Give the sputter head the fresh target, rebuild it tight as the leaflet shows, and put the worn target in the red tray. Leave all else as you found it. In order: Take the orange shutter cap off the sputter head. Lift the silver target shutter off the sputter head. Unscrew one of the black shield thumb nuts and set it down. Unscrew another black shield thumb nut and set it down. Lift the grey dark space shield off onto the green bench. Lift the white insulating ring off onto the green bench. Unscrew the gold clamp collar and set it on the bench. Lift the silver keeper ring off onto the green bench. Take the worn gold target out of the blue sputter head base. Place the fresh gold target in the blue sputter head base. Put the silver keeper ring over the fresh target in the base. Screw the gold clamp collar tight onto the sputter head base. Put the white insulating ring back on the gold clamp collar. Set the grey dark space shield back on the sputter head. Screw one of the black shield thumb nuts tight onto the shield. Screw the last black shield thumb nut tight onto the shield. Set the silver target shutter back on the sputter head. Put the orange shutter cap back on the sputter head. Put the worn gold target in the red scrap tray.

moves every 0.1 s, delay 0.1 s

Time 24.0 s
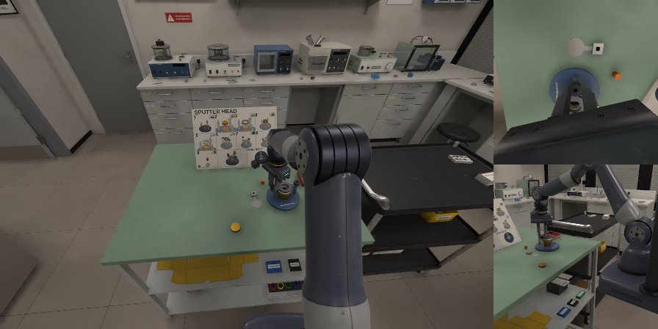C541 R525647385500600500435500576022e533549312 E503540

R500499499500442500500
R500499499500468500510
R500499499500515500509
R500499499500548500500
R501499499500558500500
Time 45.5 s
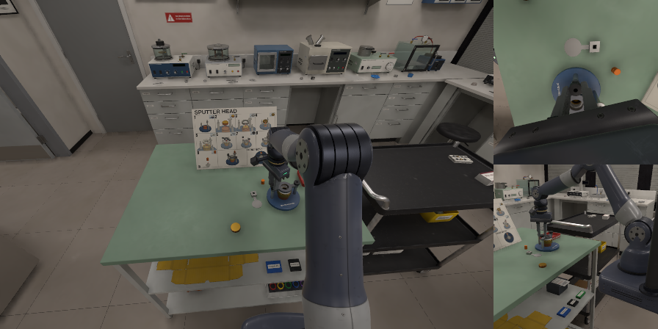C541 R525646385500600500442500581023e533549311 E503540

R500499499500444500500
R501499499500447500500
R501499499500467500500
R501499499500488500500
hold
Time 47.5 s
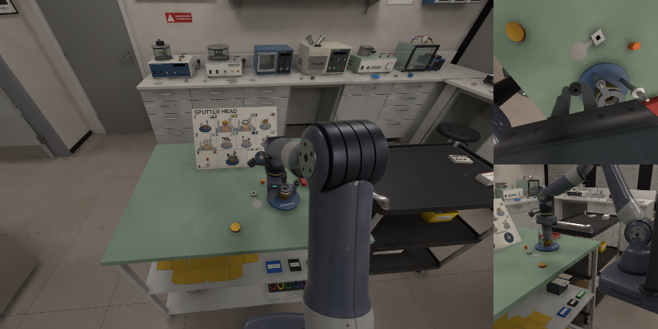C541 R522648372500600500514500599023e532543303 E503540

R498516487500544500500
R498517487500543500500
R498521488500540501500
R498524490501534501500
R499522494501520500500
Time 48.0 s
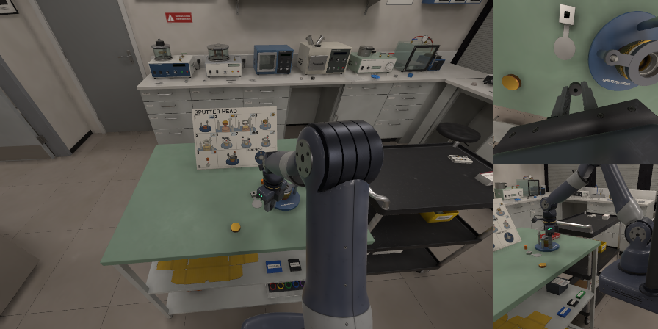C541 R521659366500600500580500560023e531544304 E503540

R500516497500506500500
R501511499
R501507499500500500515
R501504499
hold
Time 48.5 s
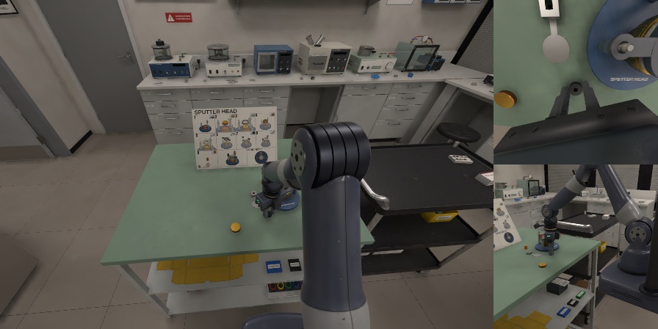C541 R520666365500600500586500550032e530547308 E502540

hold
hold
hold
R500491499
R501482500500502500500
R504475503500509500500
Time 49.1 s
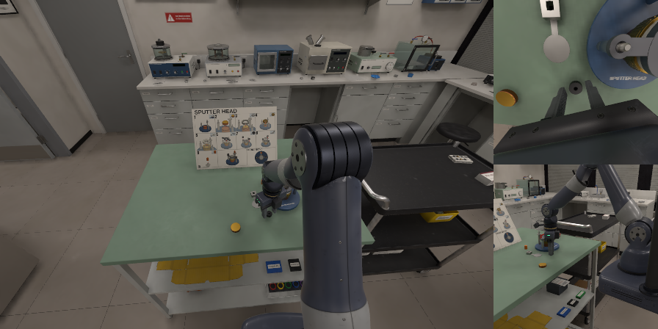C541 R520664365500600500587500550038e530546308 E503540

R508471506500518500500
R513472510500529500500
R516476512500537500500
R518478514500541500500
R517480514500541500500
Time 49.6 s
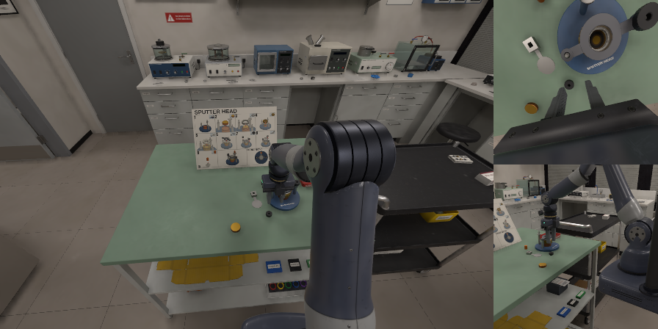C541 R526650370500600500600500502038e533543303 E503540

R517484514501540500500
R517487515501541500500
R517492514500540500500
R517494513500541500500
R518494513500541500500
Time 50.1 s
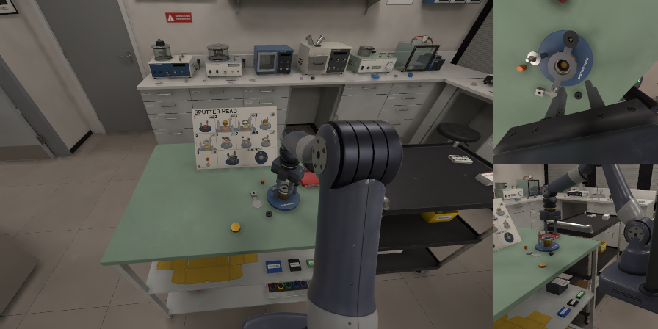C541 R535643378500600500573500432038e537544304 E503540

R517494513500541500500
R517495514500541500500
R517495514501541499500
R517496513501540499500
R516498513500539500500
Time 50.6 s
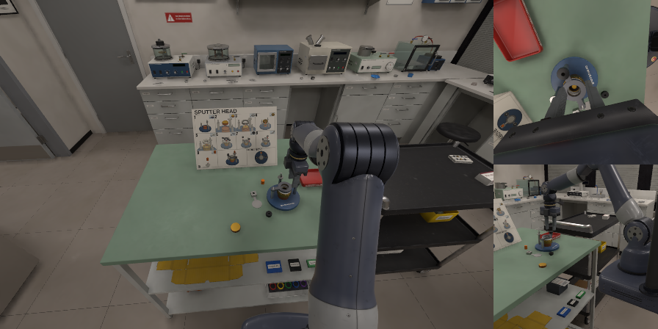C541 R545640386500600500503500400038e541547309 E502540

R515506511500534500500
R511514508501525500500
R506517504501514500500
R502515500
R500509499
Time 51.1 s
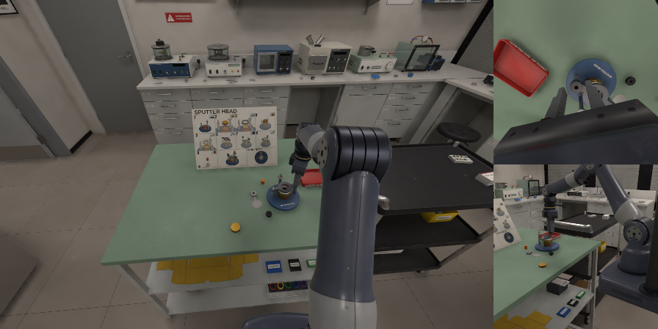C541 R550646391500600500457500410038e544552315 E503540

hold
R500499499500500500500
hold
R501499499500500500479
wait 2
R500499498
hold
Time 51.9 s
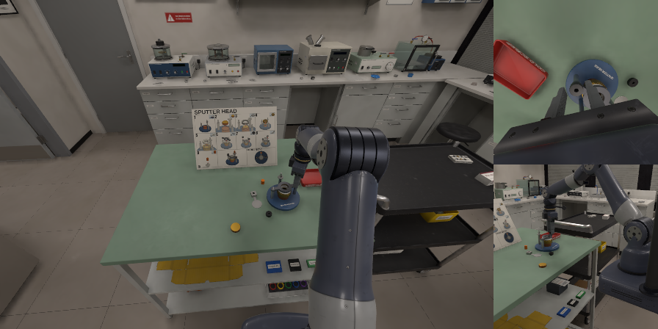C541 R550647391500600500457500410035e544553316 E503540

R500499499
R500499500500496500500
R500499500500476500500
R500499500500454500500
R500499499500443500490
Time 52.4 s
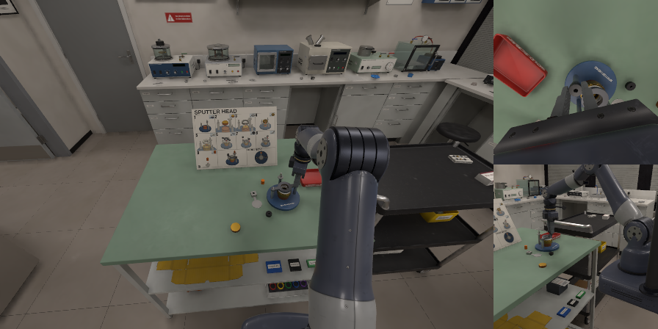C541 R550647391500600500471500404024e544553316 E503540

R500499499500441500500
R500499499500442500500
R500499499500442500500
R500499499500443500500
R500499499499443500500
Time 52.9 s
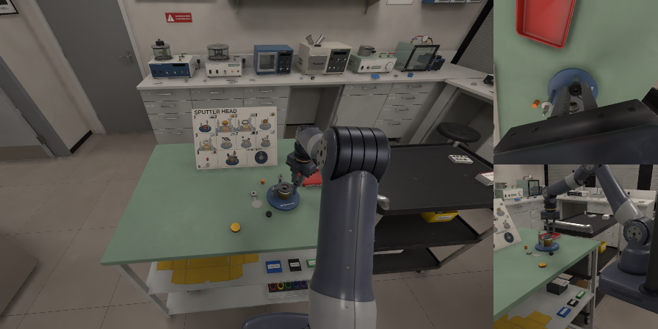C541 R550647391500600500572500431024e544552315 E503540

R500499499499443500500
R500499499499442500500
R500499499500443500500
R500499499500442500500
R500499499500442500500
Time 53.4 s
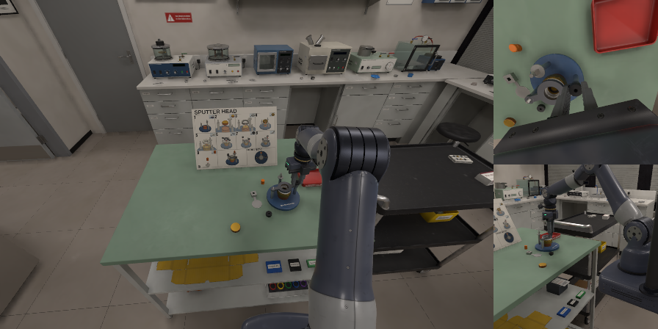C541 R550647391500600500595500532024e544552316 E503540

R500499499500441500500
R501499499500441500500
R501499499500442500500
R501499499500443500500
R500499499499442500500
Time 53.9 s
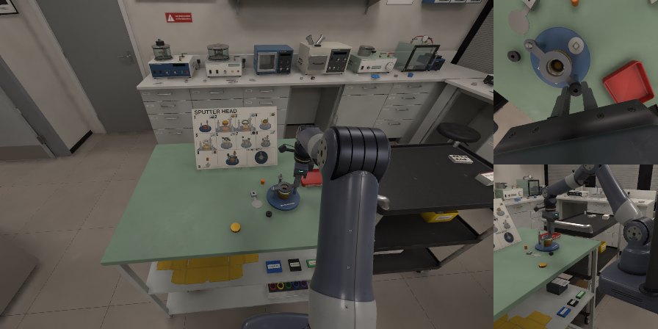C541 R550647391500600500514500599024e544552315 E503540

R500499499499441499500
R500499499500442500500
R501499499500442500500
R501499500500450500510
R501499500500490500507
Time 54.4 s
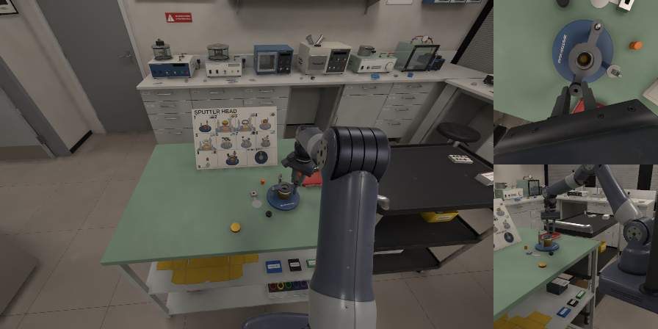C541 R550647391500600500419500558024e544552315 E503540

R500500499500535500500
R500500498500556500500
R500499499500559500500
R500499499500560500500
R500499499500560500500
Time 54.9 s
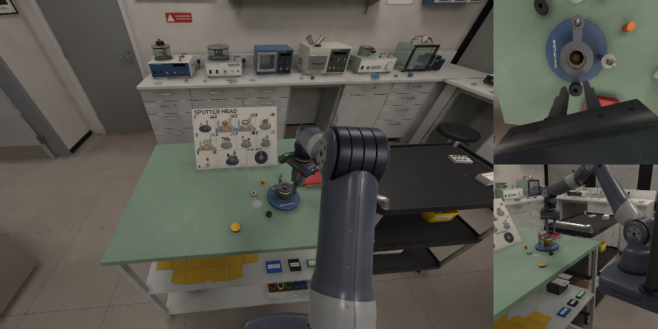C541 R550647391500600500457500590031e544553316 E503540

R500499499500559500500
R501499499500560500500
R501500499500559500500
R500500499500559500500
R500499499501558500500
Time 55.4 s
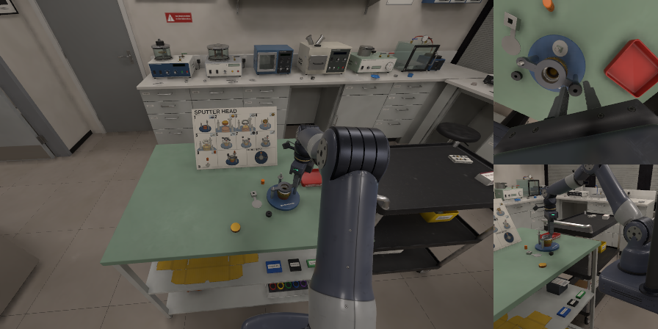C541 R550647391500600500564500577031e544553316 E503540

R500499498501558500500
R500499499500559500500
R500499499500560500500
R501499499500559500500
R501499499500560500500
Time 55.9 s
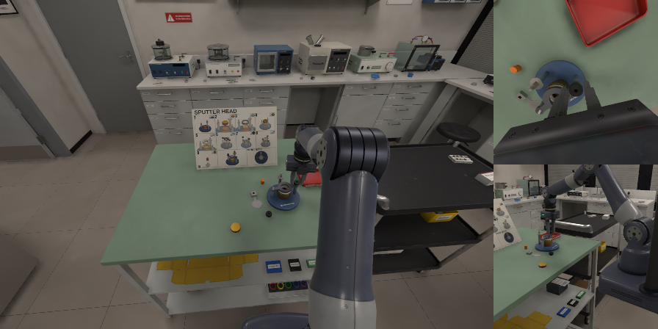C541 R550647391500600500597500477031e544552316 E503540

R500499499501560500500
R500499499501559500500
R500499499500558500500
R501500499500558500500
R500499499501558500500
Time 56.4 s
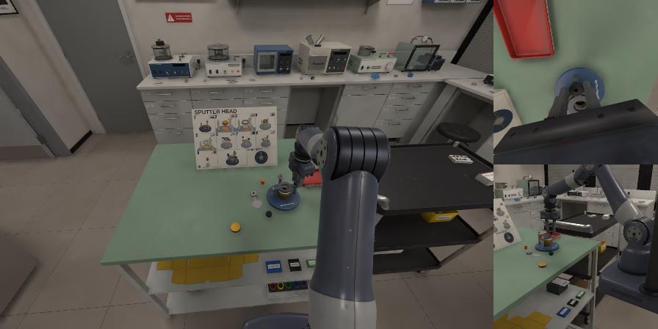C541 R550647391500600500521500402031e544552316 E503540

R500499499501559500500
R500499499500560500500
R501499499500559500500
R501499499501560500500
R500499499501551500489
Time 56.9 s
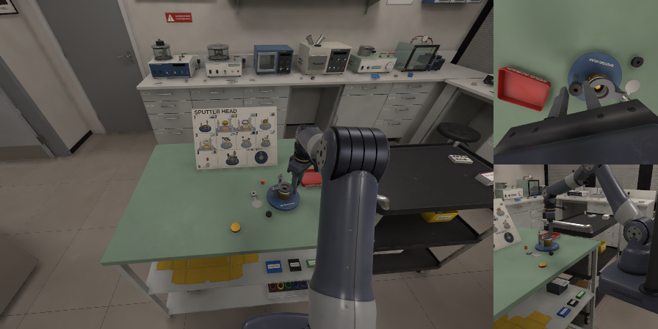C541 R550647391500600500421500438031e544552316 E503540

R500499499500509500500
R500499499500464500500
R500499499500445500500
R500499499500441500500
R500499499500441500495
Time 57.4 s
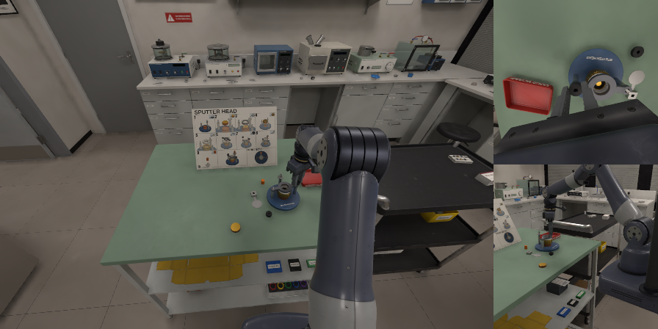C541 R550647391500600500425500433024e544552315 E503540

R501499499500441500500
R501499499499441500500
R501499499499442500500
R500499499500441500500
R500499499500441500500
